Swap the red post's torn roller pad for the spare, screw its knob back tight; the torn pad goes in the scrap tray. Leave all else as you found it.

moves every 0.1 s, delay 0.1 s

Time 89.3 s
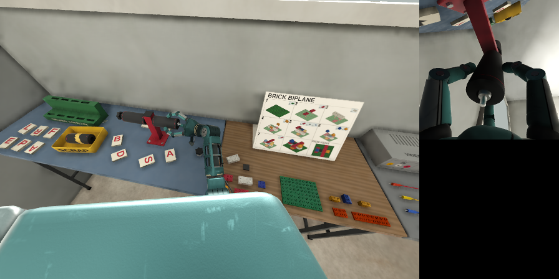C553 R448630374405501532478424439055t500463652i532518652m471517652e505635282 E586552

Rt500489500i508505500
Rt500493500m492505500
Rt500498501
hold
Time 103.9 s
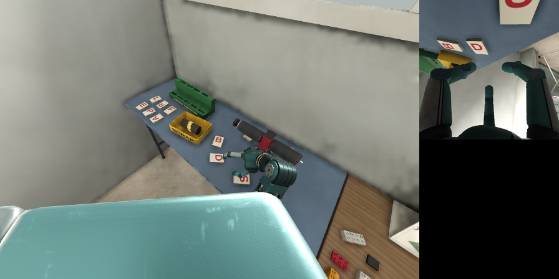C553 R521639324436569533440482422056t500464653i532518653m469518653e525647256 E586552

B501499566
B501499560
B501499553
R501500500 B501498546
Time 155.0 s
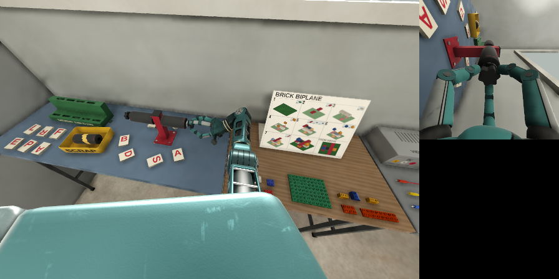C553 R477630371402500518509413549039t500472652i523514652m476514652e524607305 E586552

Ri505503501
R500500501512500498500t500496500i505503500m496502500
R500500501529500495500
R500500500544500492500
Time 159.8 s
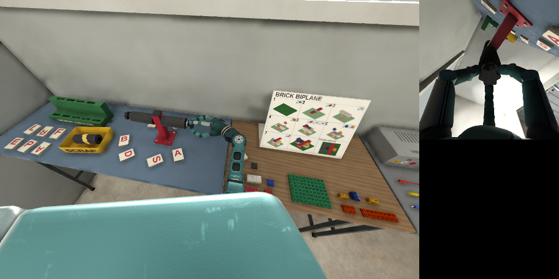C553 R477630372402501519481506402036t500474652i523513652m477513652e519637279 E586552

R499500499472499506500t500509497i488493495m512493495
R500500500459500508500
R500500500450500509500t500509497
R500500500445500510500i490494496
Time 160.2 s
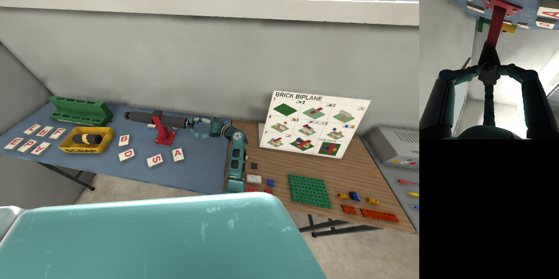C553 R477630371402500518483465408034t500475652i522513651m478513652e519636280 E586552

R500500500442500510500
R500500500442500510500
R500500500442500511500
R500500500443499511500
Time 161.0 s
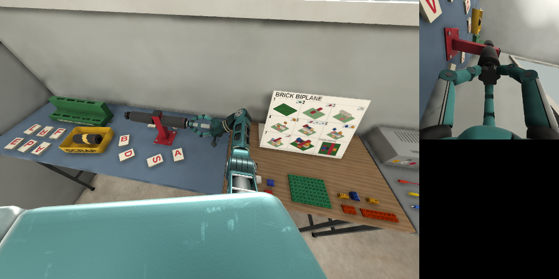C553 R477630371402499518507407537034t500475652i522513652m478513652e523613301 E586552

R500500500491500502500i501500500
Rt500499500i502501500m498501500
Rt500498500i502501500m498501500
R500499500500500500500t500497500i503502500m497502500
Rt500493500i505503500m495503500
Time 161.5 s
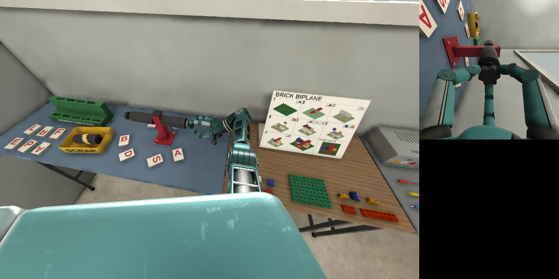C553 R477630371402499518510413549038t500473652i524514652m476514652e524607305 E586552

Rm495503500
hold
R500501500511500498500
R500501500527500495500
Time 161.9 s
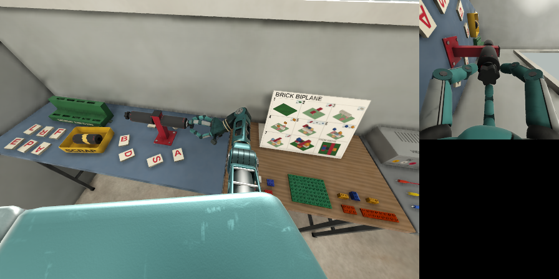C553 R477630371402499518510413549050t500466652i529517652m471517652e524607305 E586552

R500501499540500492500
R500499499550500490500
R500499499557500489500
R500500499560500489500
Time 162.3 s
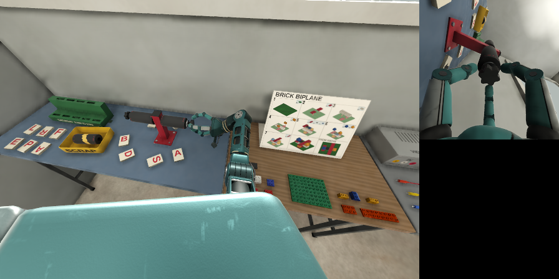C553 R477630371402500518498401489051t500466652i529517652m471517652e522624293 E586552

R500500500561500489500
R500500500561500489500
R500500500559500490500
R500500500553501491500
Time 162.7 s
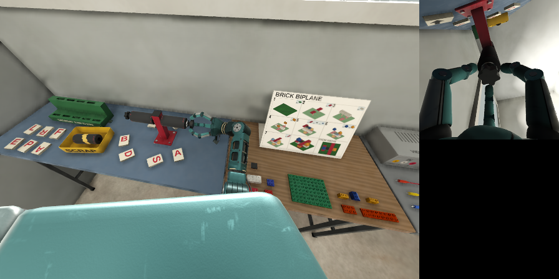C553 R477630371401501517485446417051t500466652i529517652m471517652e520634282 E586552

R500500500547501492500t500501500i499500500m501500500
R500501500534501494500t500507500i495497500m506497500
R501501501519501497500t500511500i490494500m510494500
R501501500508501499500t500501500i498499500m502499500
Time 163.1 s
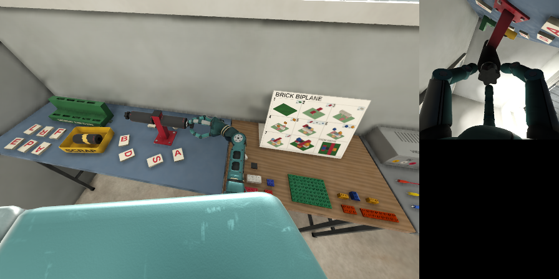C553 R477630371402501518482499402048t500468652i528516652m472516652e519637279 E586552

R500501500501500500500t500504499i494496498m506496498
R499500499486499502500t500506498i492495497m508495497
R499499499469499506500t500509497i490494496m510494496
R500499500457500508500i492495497
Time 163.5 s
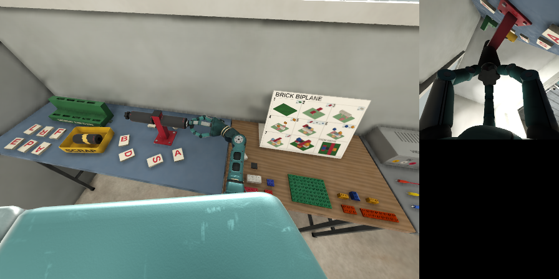C553 R477630371402500518482499402035t500474652i522513651m478513652e519637279 E586552

R500499500449500509500m507496497
R500499500445500510500i492495497m509495497
R500500500442500511500t500508497i490494496m510494496
R500500500442500511500t500509497m511494496
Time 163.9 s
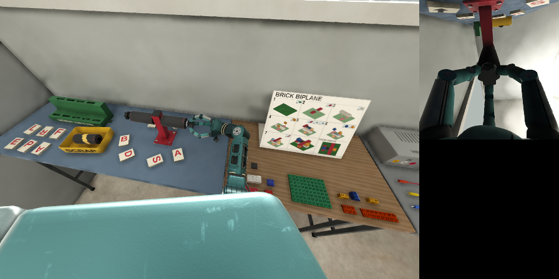C553 R477630371402500518486435425034t500474652i521512651m478513652e520633284 E586552

R500500501442500510500
R500500501444500510500
R500500500447500509500m511494495
R500500500451499509500t500507497i491495496m509495496
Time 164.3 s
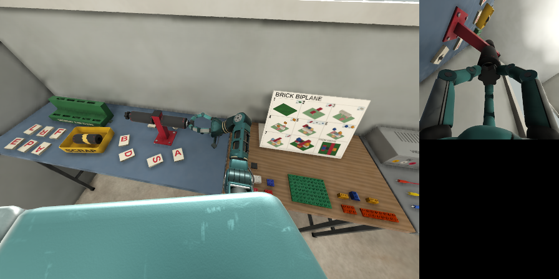C553 R477630371402500519502400507034t500475652i521512651m478513652e522617299 E586552

R500500500465499507500t500503499i496498499m504498499
R500500500480500504500t500499500i501500500m499500500
R500500500492500501500t500499500
Rt500498500i501501500m498501500
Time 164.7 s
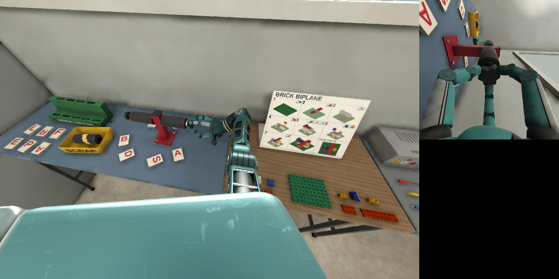C553 R477630371402499518510412547035t500474652i522513652m478513652e524608304 E586552

R500500500501500499500t500498500i502501500m498501500
R500500500505500499500t500496500i504502500m496502500
R500500500517500497500t500494500i506503500m495503500
R500500500532500494500
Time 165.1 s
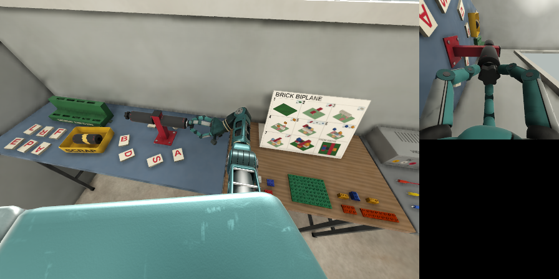C553 R477630371402500518509412547041t500471652i525514652m475514652e524608304 E586552

R500500500546500492500
R500499499555500490500m498501500
R500499499560500489500
R500499499561500489500
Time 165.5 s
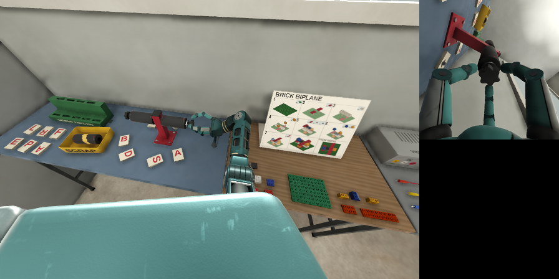C553 R477630371402500518498401489051t500466652i529517652m471517652e522622295 E586552

R499500500561500489500
R500500500561500489500
R500500500556501490500
R501501500550501491500
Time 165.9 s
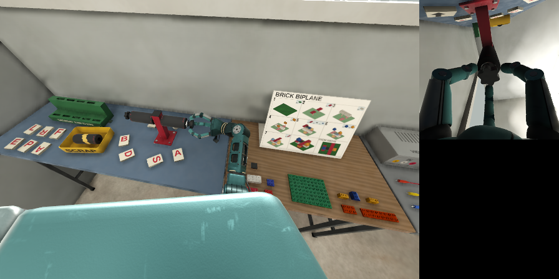C553 R477630371401501517485446417051t500466652i529517652m470517652e520633283 E586552

R500501500541501493500t500503500i497498500m503498500
R501501501526501495500t500509500i492496500m508495500
R500501501513501498500t500511500i491495500m510494500
R500501500t500502499i497498499m503498499
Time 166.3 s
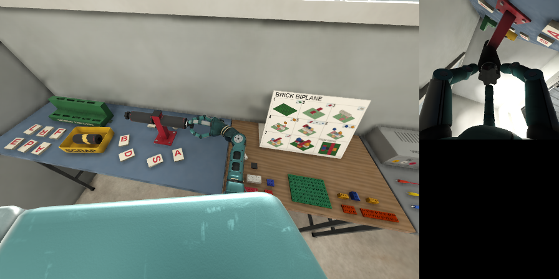C553 R477630371402501519481504402041t500472652i525515652m475515652e519637279 E586552

R500500499494500501500t500504498i493496497m507496497
R499500499476499504500t500507497i490494495m510494495
R500500499461499507500i489494496m511494496
R500500500451500509500
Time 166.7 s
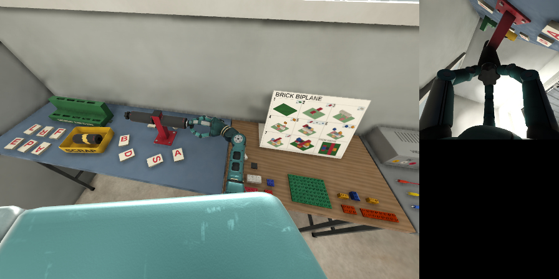C553 R477630371402501518482492402034t500474651i522513651m478513651e519637279 E586552

R500500500446500510500t500508497
R500499500443500511500m510494496
R500500500442500511500
R500500500442500510500
